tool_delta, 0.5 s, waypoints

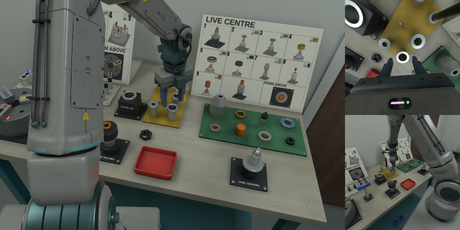R 22 540 649, 0 100 -1, 85 1 53, 54. Base. Camera 635, 3 68 73, 100 -4 0

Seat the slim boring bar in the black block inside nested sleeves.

R500501525 B500500500
